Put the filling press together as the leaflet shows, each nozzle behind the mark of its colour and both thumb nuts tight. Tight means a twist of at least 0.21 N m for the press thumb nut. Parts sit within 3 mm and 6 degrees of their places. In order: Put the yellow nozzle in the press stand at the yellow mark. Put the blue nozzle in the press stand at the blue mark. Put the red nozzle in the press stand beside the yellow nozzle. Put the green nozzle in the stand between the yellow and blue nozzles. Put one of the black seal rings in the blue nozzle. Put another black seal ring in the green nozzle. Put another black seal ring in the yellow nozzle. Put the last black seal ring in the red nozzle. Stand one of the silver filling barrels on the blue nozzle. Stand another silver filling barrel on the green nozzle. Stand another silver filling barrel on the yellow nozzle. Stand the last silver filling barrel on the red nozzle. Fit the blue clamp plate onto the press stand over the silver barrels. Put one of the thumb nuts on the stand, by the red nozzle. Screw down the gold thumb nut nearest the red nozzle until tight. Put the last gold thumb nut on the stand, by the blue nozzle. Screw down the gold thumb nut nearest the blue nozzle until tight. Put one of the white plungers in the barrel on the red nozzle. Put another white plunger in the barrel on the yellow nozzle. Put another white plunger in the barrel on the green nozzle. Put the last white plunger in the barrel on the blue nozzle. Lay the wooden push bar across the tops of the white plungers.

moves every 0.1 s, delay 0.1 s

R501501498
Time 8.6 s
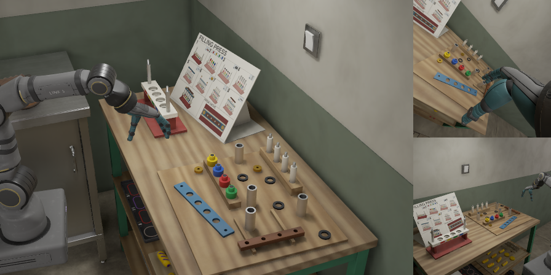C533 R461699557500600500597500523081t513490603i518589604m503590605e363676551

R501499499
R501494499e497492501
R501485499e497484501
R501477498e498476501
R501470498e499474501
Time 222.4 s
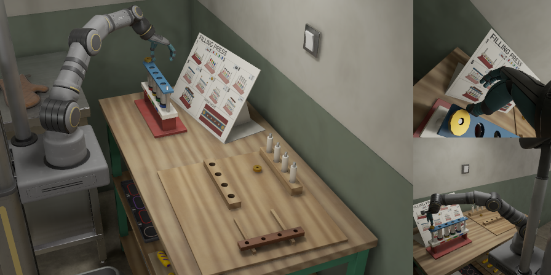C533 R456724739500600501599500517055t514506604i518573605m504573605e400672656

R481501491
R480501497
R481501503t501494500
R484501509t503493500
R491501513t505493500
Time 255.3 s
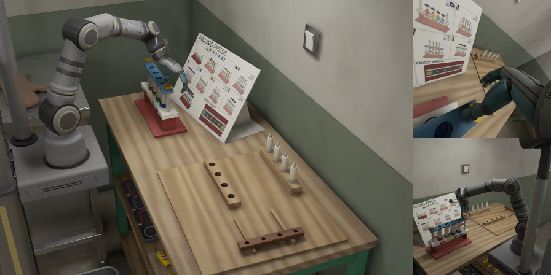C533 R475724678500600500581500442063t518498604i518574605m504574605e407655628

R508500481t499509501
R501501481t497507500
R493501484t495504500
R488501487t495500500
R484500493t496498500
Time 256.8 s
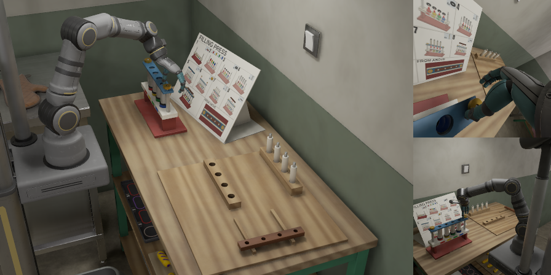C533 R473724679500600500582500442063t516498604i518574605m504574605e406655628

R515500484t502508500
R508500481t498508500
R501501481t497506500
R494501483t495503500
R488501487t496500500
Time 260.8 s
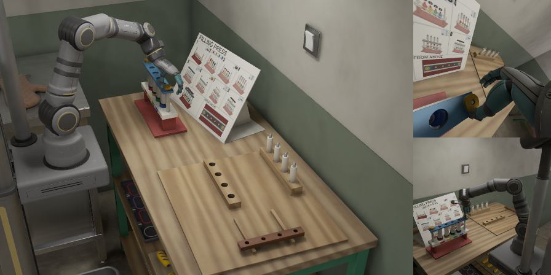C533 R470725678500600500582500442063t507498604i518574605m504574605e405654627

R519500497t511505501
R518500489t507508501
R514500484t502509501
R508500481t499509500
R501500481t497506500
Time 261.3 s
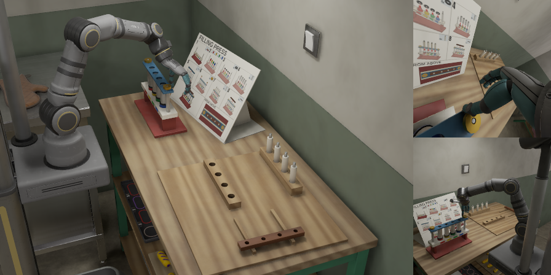C533 R477725675500600500581500442056t519505605i518574605m504574605e407655626

R494500484t495502500
R488501488t495498500
R484501493t496497500
R482501499
R483500506
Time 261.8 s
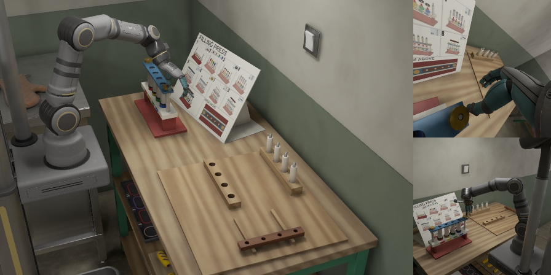C533 R473725671500600501581500442053t514508605i518574605m504574605e403652623

R485500511t498496500
R489501510t500494500
R494501507t502493500
Rt505493499
Rt506494499
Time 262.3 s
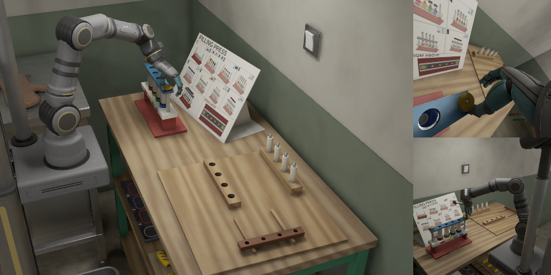C533 R469725674500600500581500442056t508505604i518574605m504574605e402653624

Rt507496500
Rt507497500
Rt507499500
R500500499t507500500
Rt507501501
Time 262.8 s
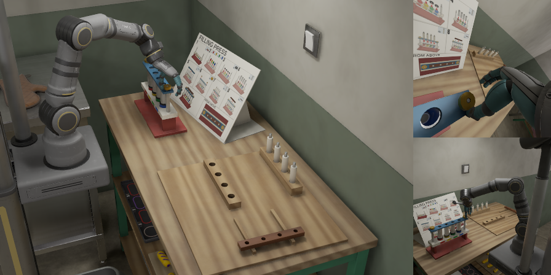C533 R468725674500600500582500442060t511501604i518574605m504574605e402653624

R501500500t507502501
R501500506t507503501
R503500511t507504500
R508500512t507505500
R512500509t507507501
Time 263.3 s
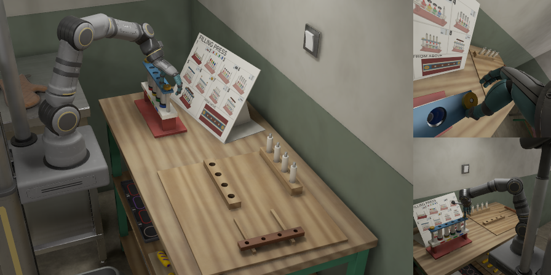C533 R469725677500600500582500442061t513500604i518574605m504574605e404654626

R511501504t506508501
Rt503510501
Rt501510500
R501500497t499510500
Rt497508500
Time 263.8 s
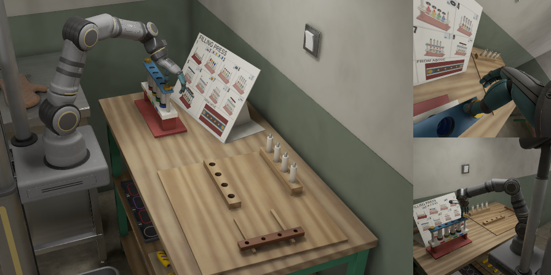C533 R472725679500600501581500442055t520506604i518574605m504574605e406655627

Rt494506500
R498500504t493507500i500495500m500495500
R496500514t493505500
R492500519500488500500t494505500i500495500m500495500
R488500517500468500500t497500500i500499500m500498500
R485499509500451500500t499504500i500497500
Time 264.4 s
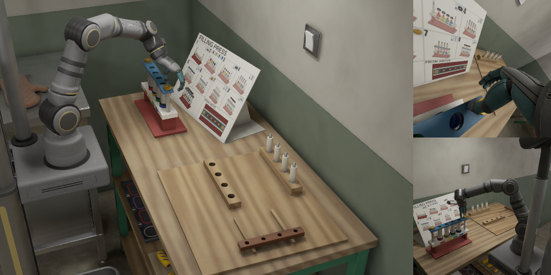C533 R470725685500600500588500453045t513511605i518569605m504568605e406655628

R483499501500443500500t500502500m500498500
R483499497501441500500m500499500
R485500494501441500500t500506499i500495499m500496499
R489500492501445500500t500499500i500499500m500498500
R494500490501451500500t500499500
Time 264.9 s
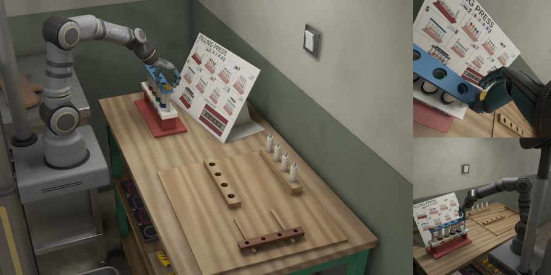C533 R463725685499600500594501535036t513516604i518564605m504565605e393649615

R497499490501457500500
R500499491501459500500
R501499492501459500500
R503499492501458500500
R504499493501454500500
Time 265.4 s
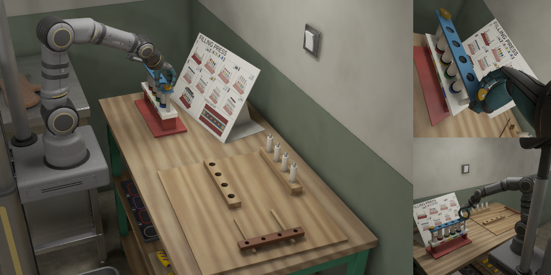C533 R463725682499600499556501583039t513513604i518566605m504565605e393649613

R505500495501448500500
R504500496501455500500
R503500497501472500500
R500500498501488500500
R499500498
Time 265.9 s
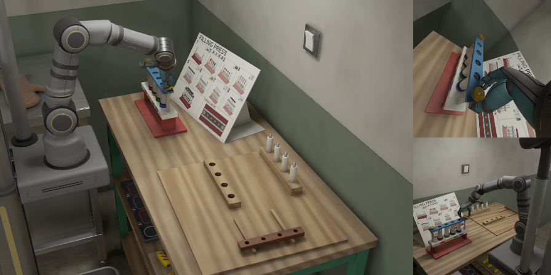C533 R464725681499600500506500600039t513513604i518566605m504565605e403651615

hold
hold
R501501499t500503500i500496500m500497500
Rt500505500i500495500m500495500
R501501499i500495500
Rt500504500i500495500m500495500
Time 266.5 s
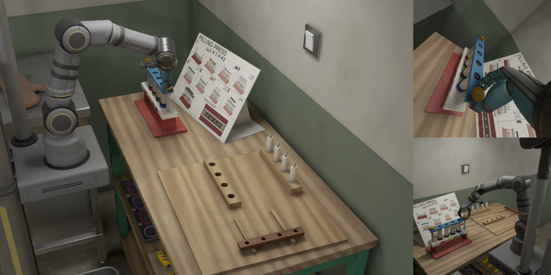C533 R465725681499600500506500600033t513516604i518562605m504562605e403651615

Rt500504500i500494500m500495500
R500500498500503500500t500504500i500494500m500495500
R499500498500519500500t500504500i500499500m500495500
R499500498500537500500t500499500m500495500
R499500498500548500500t500506498i499494498m500499499
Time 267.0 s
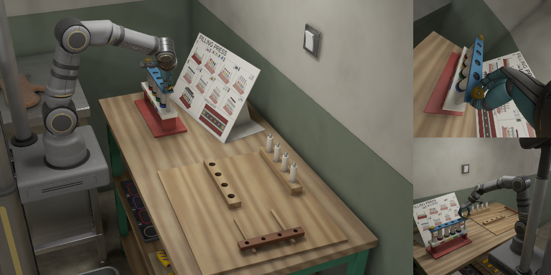C533 R465725681499600500517500599025t513520605i518558606m504556606e400650614

R499501497500549499500t502517495i499486496m500495497
R499500498500540499500t503526491i499481494m500492496
R499499499501525499500t504527490i499480493m500491496
Rm500491497
Rt506524492i499483494
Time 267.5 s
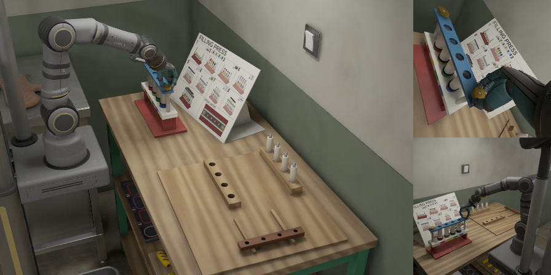C533 R465725681499600500567500574020t510522604i518555605m503555605e392649612

Rt507525491i499483494m500492497
Rt508527490i499482493
R500500497500502500500
R499500497500513500500
R499500497499525500500
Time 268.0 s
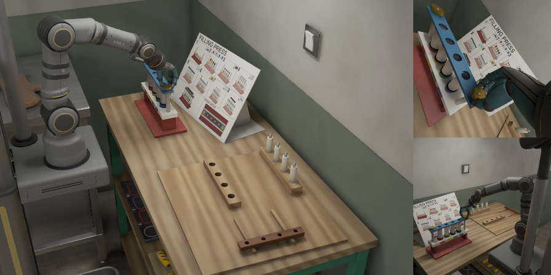C533 R465725681499600500571500570020t510522604i519555605m503555605e392649612

R499500498500535500500
R499500498500538499500
R500499498501530499500t509526490i498481493
R500499498500517499500
hold
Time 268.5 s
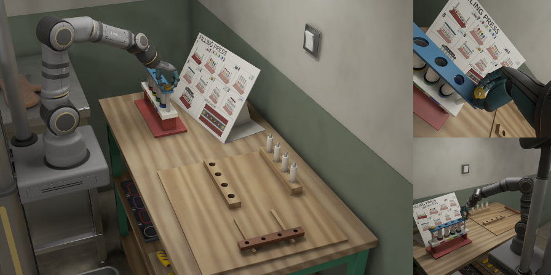C533 R465725681500600501594500534020t508522604i519555605m503555605e391649614

Rt511527490
hold
hold
Rt512527489
hold
hold
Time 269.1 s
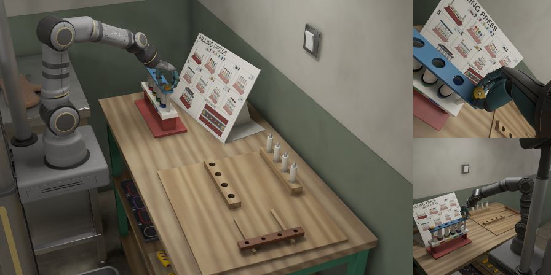C533 R465725681500600500594500533020t509522604i519555605m503555605e392649614

hold
R499499498500522500500t512527489i497481492
R499499498500543500500
R500499498500560499500
R500499498500562499500
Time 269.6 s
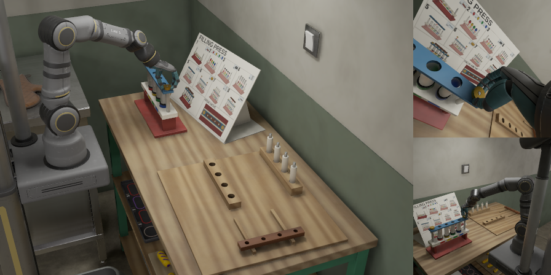C533 R465725681499600500600501505020t510522604i517556605m503555605e395650617

R499499498500545498500
R499499498499525499500t516528489i500481493
hold
Rt520528489i499481493
R499499498
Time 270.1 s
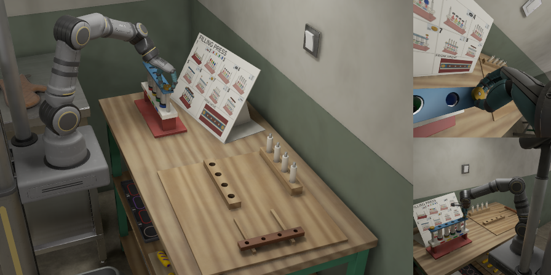C533 R465725681500600500591500459020t505523603i519555605m503556605e401652624

Ri497480492
Rt511514497i498489497m500496499
Rt500501500i501500500m501500500
Rt500499500i501501500m500501500
Rt501499500i501501500m500502500
Rt502498500i500502500m500502500
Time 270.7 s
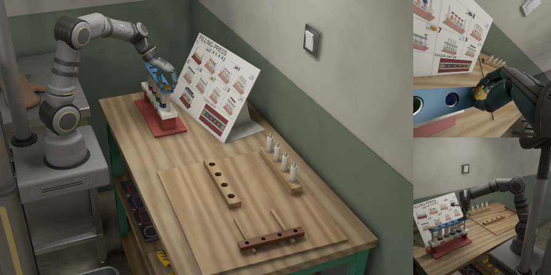C533 R465725681500600500591500458024t504521604i519557606m503557605e401652624

Rt501498500i500502500m500502500
Rt504491500i499508499m500508500
Rt505491501i499510500m500508500
Rt506493501i499507500
Rt504498501i499502500
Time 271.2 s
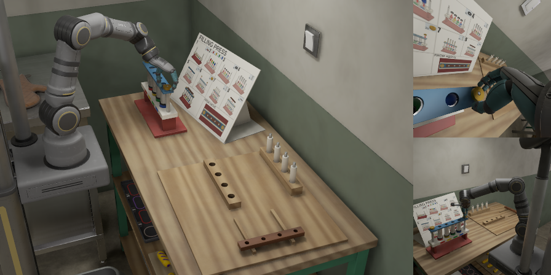C533 R465724681500600500591500458040t509513604i519566605m503565605e401652624

hold
hold
R500494498t501500500
R501483497501500500500
R510478492502500499500
R526481483504500498500
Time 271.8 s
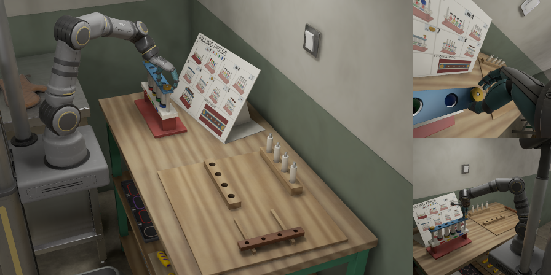C533 R465721681500600500591500458042t512512605i518566605m503567605e400652623

R542490475505500498500
R553500469506499497500
R558508466507499497500
R560511465508499496500
R560512465508500496500
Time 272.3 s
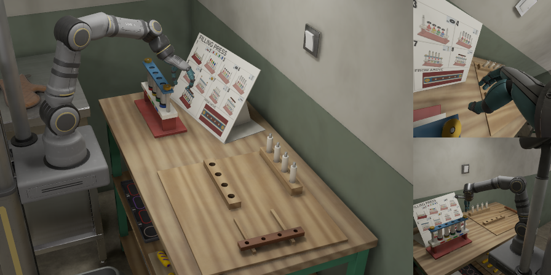C533 R485719671503600508591500458042t512512605i518566605m503567605e404652620

R560512465508500496500
R560513465507500496500
R560513465507499496500
R560513465508499496500e538518494
R560512465508499496500
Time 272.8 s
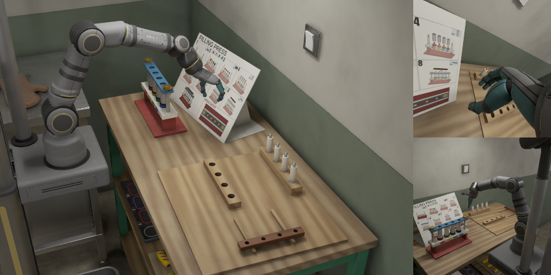C533 R511724657508598518591500459042t512512605i518566605m503567605e417657619

R561512465508500496500
R561513465508500496500
R560514466508500496500
R560516467508499496500
R556522468507499496500
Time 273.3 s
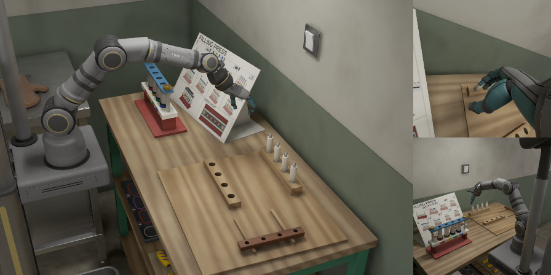C533 R537729643512595529591501459042t512512605i518566605m503567605e435670612

R549530471507500496500
R537536477506500496500
R524538486
R512532492503500498500
hold
